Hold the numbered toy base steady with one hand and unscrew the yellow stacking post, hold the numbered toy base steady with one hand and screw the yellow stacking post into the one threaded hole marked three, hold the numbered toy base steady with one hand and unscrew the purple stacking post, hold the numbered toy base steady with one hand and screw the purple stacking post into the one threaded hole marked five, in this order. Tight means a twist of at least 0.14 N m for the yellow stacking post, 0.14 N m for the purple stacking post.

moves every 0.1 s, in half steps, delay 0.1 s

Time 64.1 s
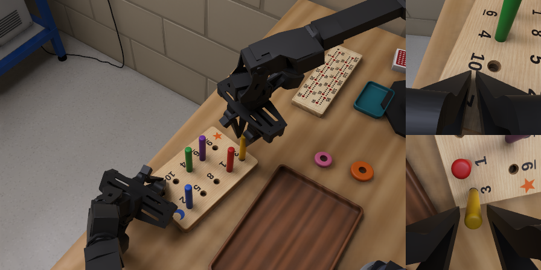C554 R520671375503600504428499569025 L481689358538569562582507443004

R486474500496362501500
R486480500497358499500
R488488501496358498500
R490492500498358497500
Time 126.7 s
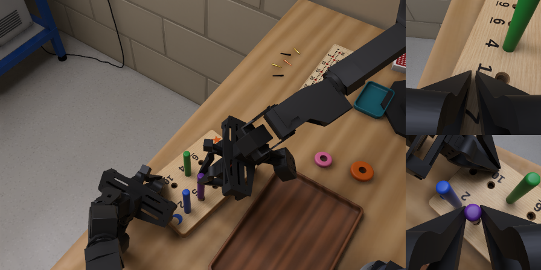C554 R497669350444583508510497599013 L481689359537567565583508445004

R484438494497504514500
R483442497496500512500
R486446497
hold
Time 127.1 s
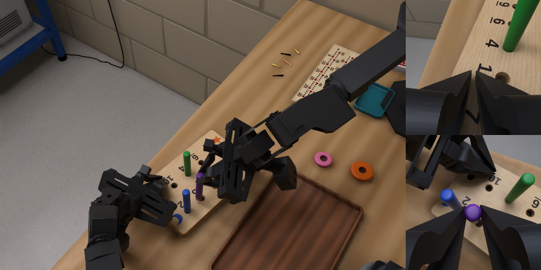C554 R496667350442581511514497599013 L481689359537567565583508445004

R492454498
hold
hold
R493456500496490508500
R496458501496480505500
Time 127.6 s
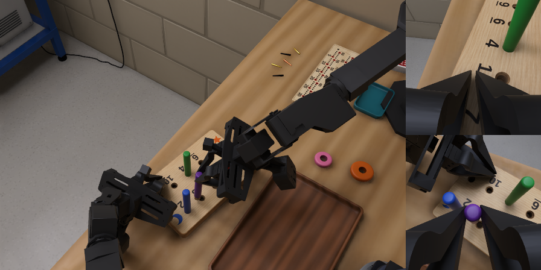C554 R496666350442581511514497599013 L481689359537567565583508445004

R498460504497464502500
R502462506496454501500
R502462506496456501500
R502462506494464502500
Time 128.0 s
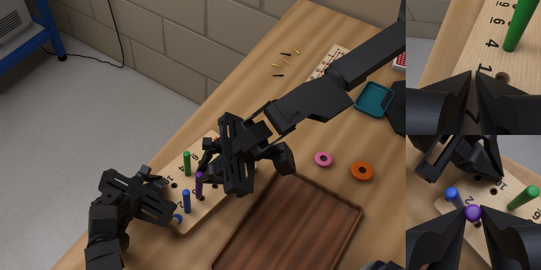C554 R496667350444583498488495599013 L481689359537567565583508445004

hold
hold
R498458497493498507500
hold
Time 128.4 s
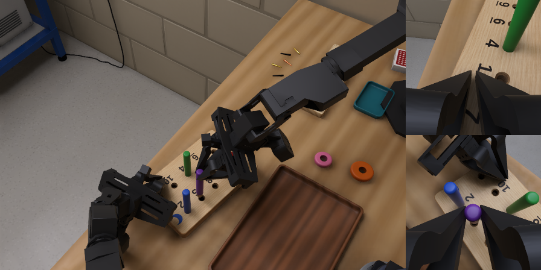C554 R497667351446584492480497598013 L481689359537567565583508445004

hold
R496468498
R496478498497498507500
R498486497498498504500
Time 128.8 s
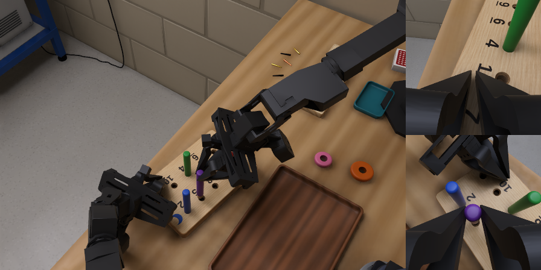C554 R497668350446584491480497598013 L481689359537567565583508445004

R499494498
R499498498499500503500
R497502499
R497502499
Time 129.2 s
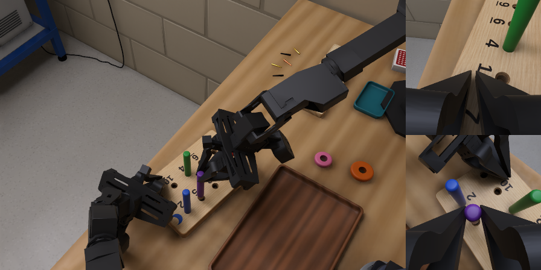C554 R497668350446584491479497598013 L481689359537567565583508445004

R496502498
hold
hold
hold
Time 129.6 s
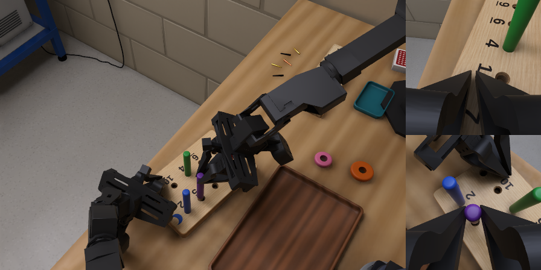C554 R497670350446584491479497598013 L481689359537567565583508445004

hold
R499492498
R501494497500500500500
R502496499
R503498498502502499500
R501492497501520502500
R496484498501538504500
R493482497502552506500
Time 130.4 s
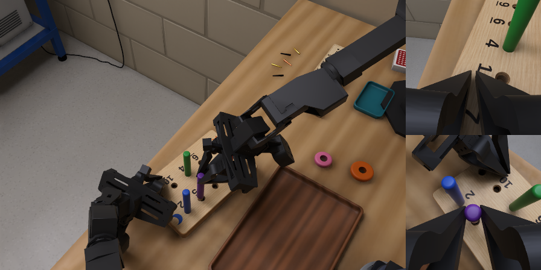C554 R497670350446584495486497599013 L481689359537567565583508445004

R495478496502552506500
R492462496500538510500
R488444493499520513500
R486438493497506514500
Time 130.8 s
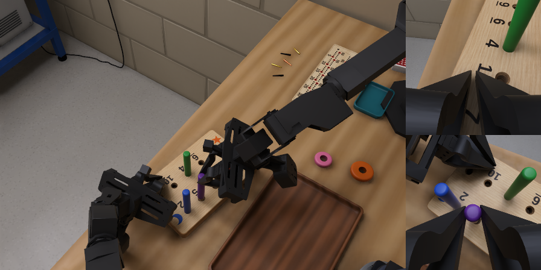C554 R497668350444582510514497599013 L481689359537567565583508445004

R485442496496500512500
hold
hold
R491454497
hold
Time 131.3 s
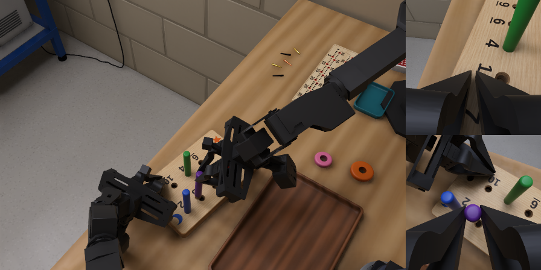C554 R496666350443582511514497599013 L481689359537567565583508445004

hold
R494456499496490508500
R497458502496480505500
R501460504497464502500
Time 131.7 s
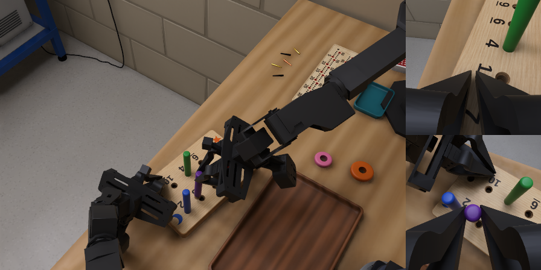C554 R496666350443582509511497599013 L481689359537567565583508445004

R502462506497454499500
R502464506496456501500
R501464504494464502500
R500462500
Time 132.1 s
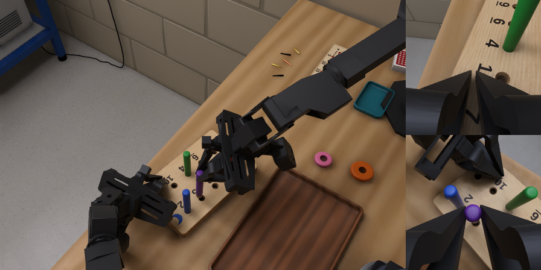C554 R497667351446584497486495599013 L481689359537567565583508445004

R498460497492490506500
hold
hold
R497474499496500505500
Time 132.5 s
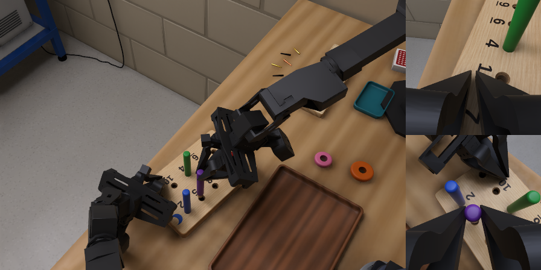C554 R497667350448585492479497598013 L481689359537567565583508445004

R497490499498500504500
R497498499
R496500498498500501500
R496502498
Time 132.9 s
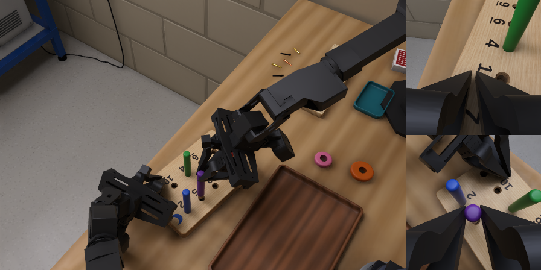C554 R497668350448585491479497598013 L481689359537567565583508445004

R497502499
R494498499499500503500
R494498499
hold
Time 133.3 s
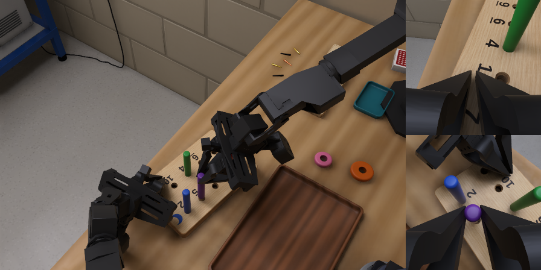C554 R497670350449585491479497598013 L481689359537567565583508445004

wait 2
R497492499
R500492500
hold
R501492502499504503500
R497488499501520504500
R494484499500538507500
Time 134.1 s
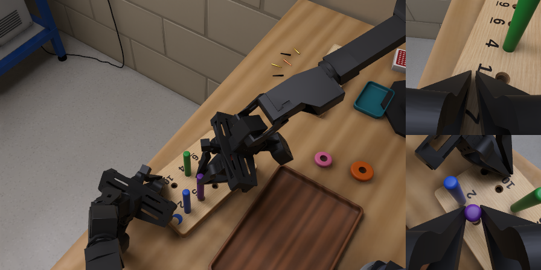C554 R497670350448585491479497598013 L481689359537567565583508445004

R493482497503552508500
R492478496503552508500
R491462494502538511500
R488444493499520513500
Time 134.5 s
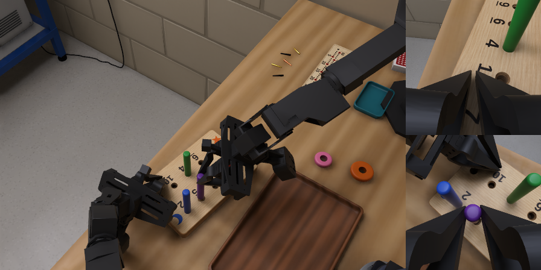C554 R497670350446584506506497600013 L481689359537567565583508445004

R487438495497506514500
R485442496496500512500
hold
R491450497495500511500
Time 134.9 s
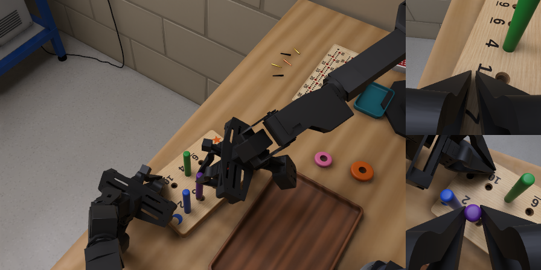C554 R496667350444582511514497599013 L481689359537567565583508445004

R492452498
hold
R492454498497498509500
R494454499496490508500
R496456501496480505500
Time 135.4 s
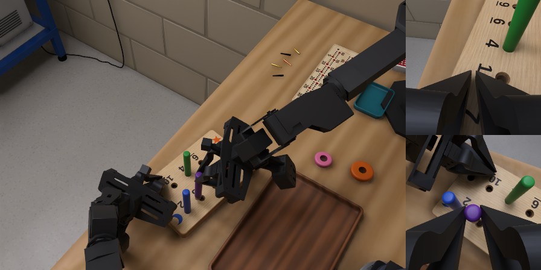C554 R496666349444582510513497599013 L481689359537567565583508445004

R498460504495464503500
R500462507496454501500
R500462507494456502500
R502462506493466504500
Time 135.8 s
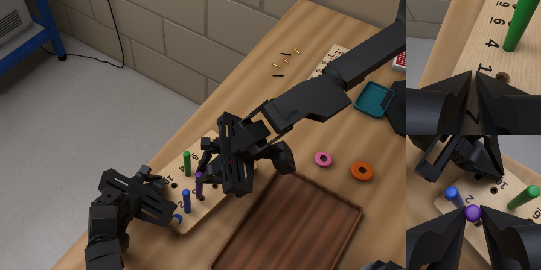C554 R496667350446584498488495599013 L481689359537567565583508445004

R501460502492480506500
R501460497493490507500
hold
hold
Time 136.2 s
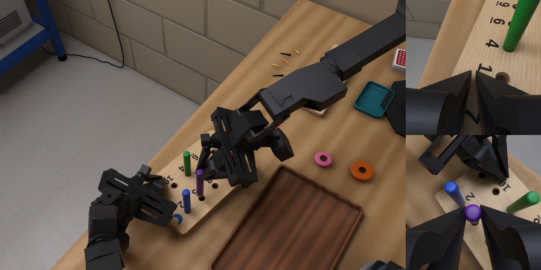C554 R497668351448585492480497598013 L481689359537567565583508445004

R496468498
R496478498497500507500
R496484498
R496490498499498506500
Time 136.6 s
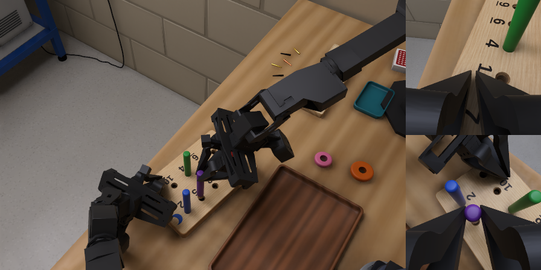C554 R497668350447585491480497598013 L481689359537567565583508445004

R498496497501498504500
R498500497
R498502497
R498502497
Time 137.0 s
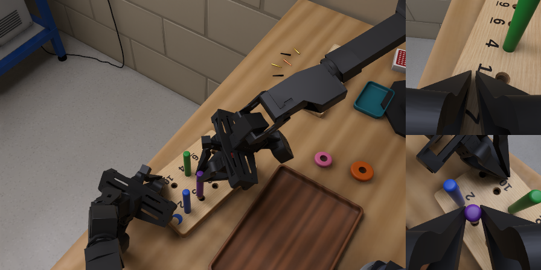C554 R497669350447584492479497598013 L481689359537567565583508445004

R498498497
R496496498498500501500
hold
hold
R499494498
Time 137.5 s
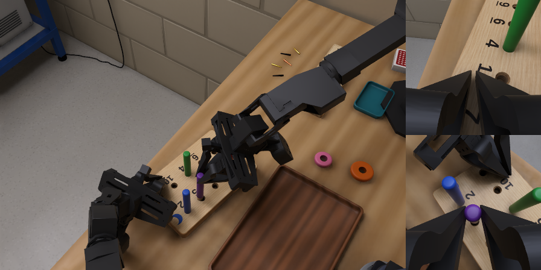C554 R497670350447584491479497598013 L481689359537567565583508445004

hold
R502496499499500498500
R503498501499504498500
R499490498500520500500
R496484498501540504500
R493482497502554506500
R494478495503554508500
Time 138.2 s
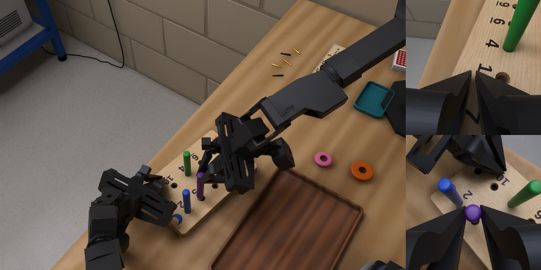C554 R497670351446584499494498600013 L481689359537567565583508445004

R493462493501536512500
R490444492499518513500
R486438493497504514500
R485440496496500512500
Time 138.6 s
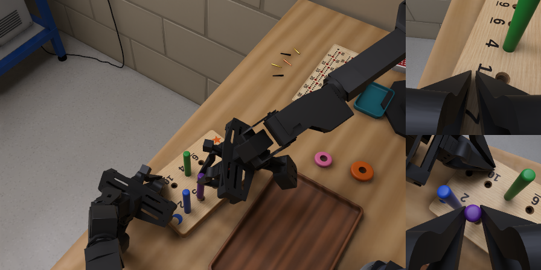C554 R497668350445583511514497599013 L481689359537567565583508445004

R488446496496500512500
hold
hold
hold
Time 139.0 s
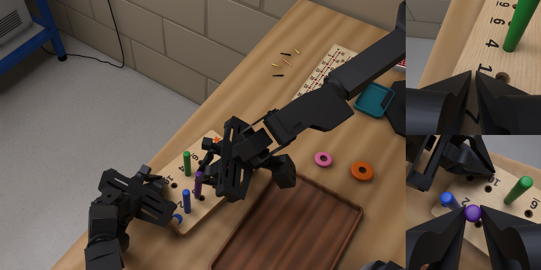C554 R496666350443582511514497599013 L481689359537567565583508445004

R494454499496490508500
R496456501496480505500
R499458503497464502500
R502462506494454499500
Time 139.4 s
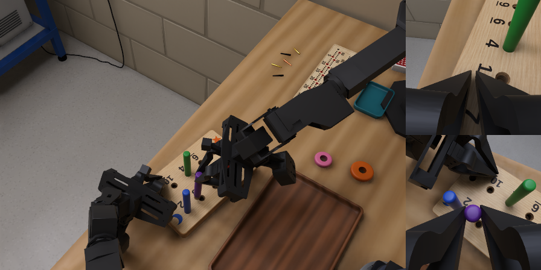C554 R496666350444583506504495600013 L481689359537567565583508445004

R502462503494454499500
R499462503492464503500
R500460500492480506500
hold
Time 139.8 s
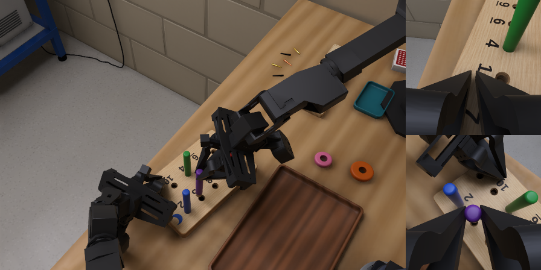C554 R497667351447585494481496598013 L481689359537567565583508445004

hold
hold
R498474497496500505500
R498490497498500501500
R498496494
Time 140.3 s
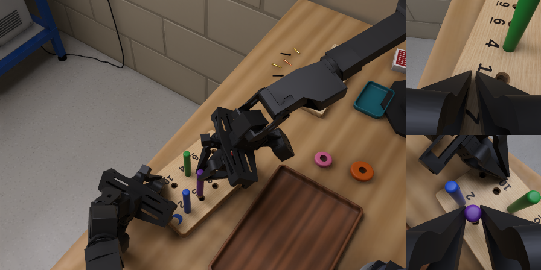C554 R497667351448585492480497598013 L481689359537567565583508445004

R498500494500498500500
R499502496
R499500496
R498500497
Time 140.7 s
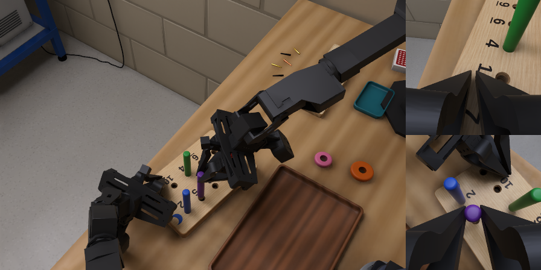C554 R497669350449586492479497598013 L481689359537567565583508445004

R498500497
R496498498
hold
hold
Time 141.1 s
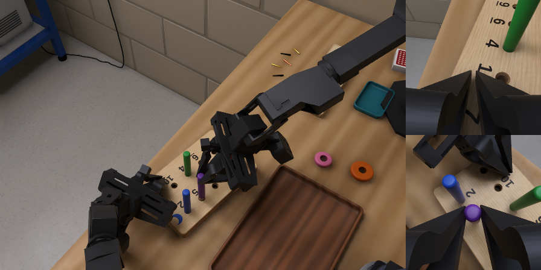C554 R497670350449586492479497598013 L481689359537567565583508445004

hold
R498484497499500506500
R498480497497500507500
R499478496497500509500
R498478497497502509500
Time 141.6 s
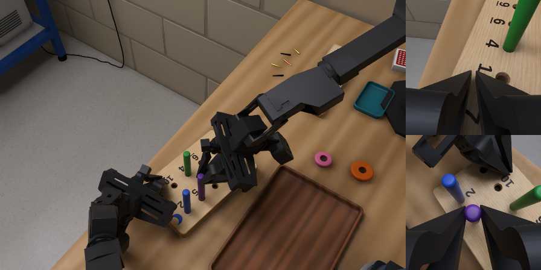C554 R497671350449586492479497598013 L481689359537567565583508445004

R495480496500520510500
R492482496500538510500
R492482496501552509500
R491478497501554509500
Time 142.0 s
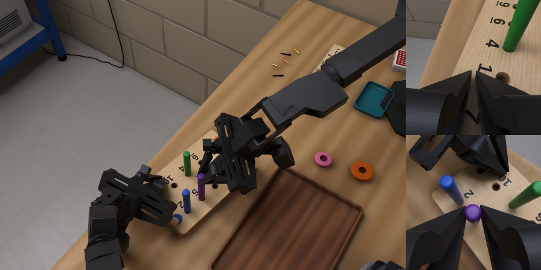C554 R497670351445584499493497600013 L481689359537567565583508445004

R488462493500540510500
R484444491496520512500
R483436490496506515500
R482430488
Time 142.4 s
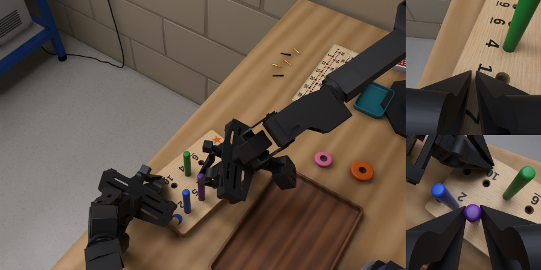C554 R497670351445583511515496599013 L481689359537567565583508445004

R482430488494498516500
hold
L507584461
hold
R484436487495500513500
R488452489493512507500
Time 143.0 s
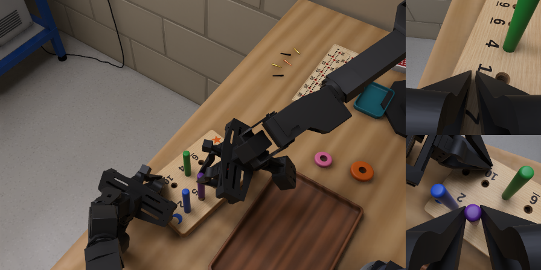C554 R497669351445583512516496599013 L481689359537567565583508445004

R492468491491530497500
R493474493482554481500
R495474496470574470500
R495474496454588461500
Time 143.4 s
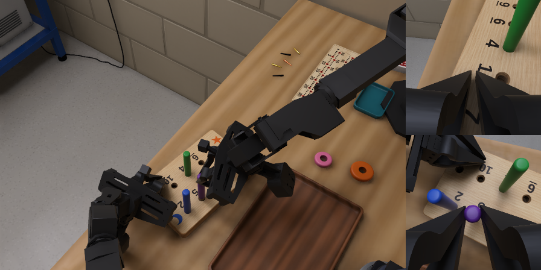C554 R497670351456588518534498594013 L481689359537567565583508445004

R495476496441594460500
R494476495440604468500
R492474496443614480500
R489472495458624495500
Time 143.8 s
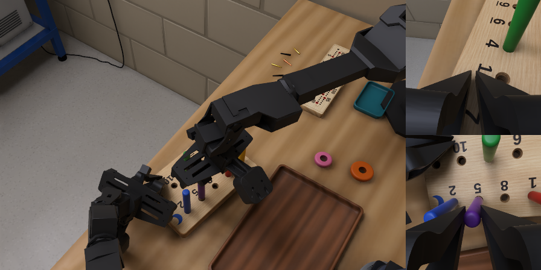C554 R498670351489599506585506552013 L481689359537567565583508445004

R488470496471628503500
R489474498479630505500
R490474500483630507500
R490474500485632506500
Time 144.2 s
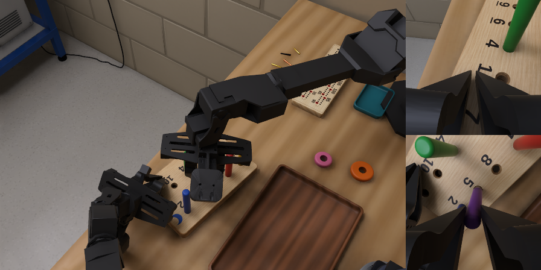C554 R498670351493600501599507486013 L481689359537567565583508445004

R490474500485632506500
R490474500485632506500
R490474500486632505500
R493474500486632505500
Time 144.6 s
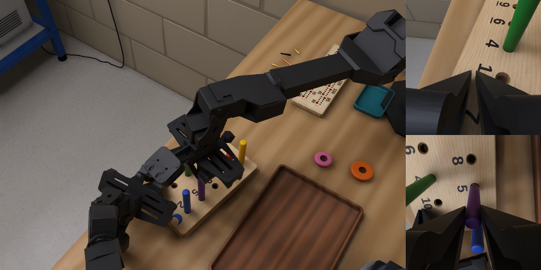C554 R497670351493600500559504419013 L481689359537567565583508445004

R493472500485632506500
R494470499485632506500
R494466499485630506500
R496462498483632507500
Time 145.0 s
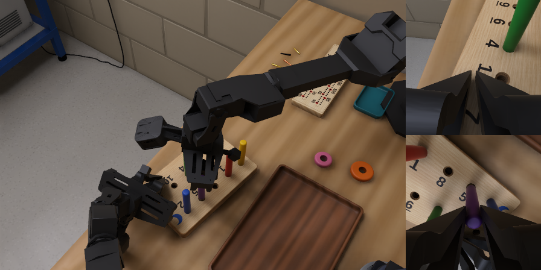C554 R497670351494600500474499404013 L481689359537567565583508445004

R496458498483632507500
R495456496481632508500
R495452496482630510500
R493452497482632510500
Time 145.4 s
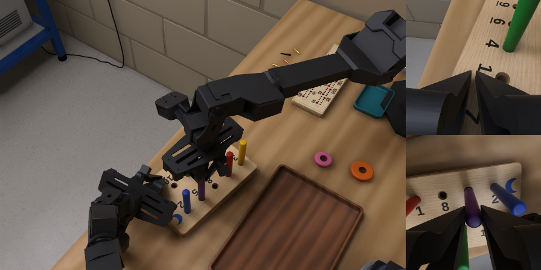C554 R498670351494600500418495443013 L481689359537567565583508445004

R492450496482630510500
R492450496482630510500
R492450496482630510500
R492450496483630511500
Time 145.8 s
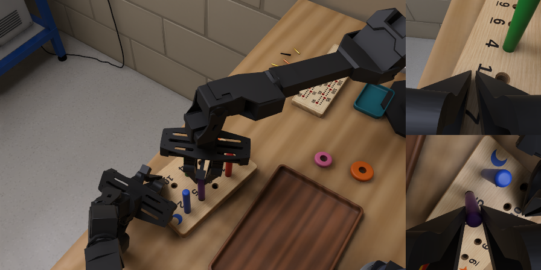C554 R498670351494600499402494519013 L481689359537567565583508445004

R492450496483624511500
R492450496486600512500
R492450496489572512500
R492450496492542513500
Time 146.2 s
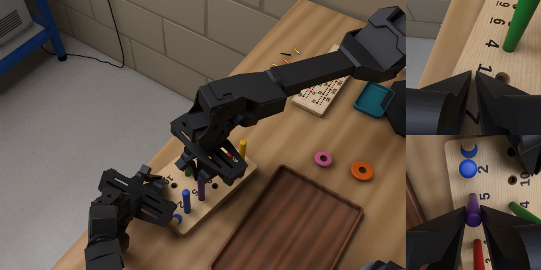C554 R498671351493600499437497577013 L481689359537567565583508445004

R492448496493520512500
hold
hold
R496474498499500506500
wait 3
